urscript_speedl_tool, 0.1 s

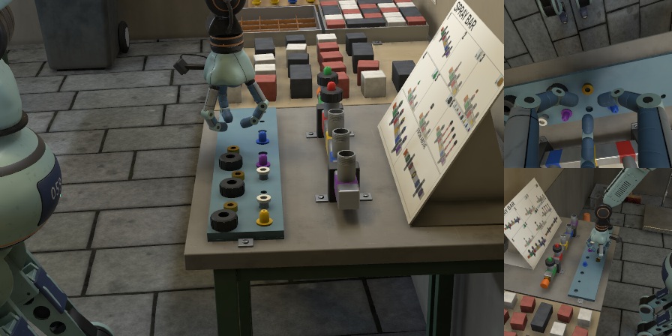R -61 577 1458, 1 100 0, 67 -1 74, 31, tips 0 -24 133, 21 12 133, -21 11 133. Base. Camera 647, -2 41 91, 100 4 0

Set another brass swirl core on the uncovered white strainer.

speedl(in_tool([0.000, 0.003, 0.009, 0.00, 0.00, 0.00]), a=5)
rq_move(199)
set_thumb([0.000, 0.000, 0.000])
set_index([0.000, 0.000, 0.000])
set_middle([0.000, 0.000, 0.000])
set_base([0.000, 0.000, 0.00])
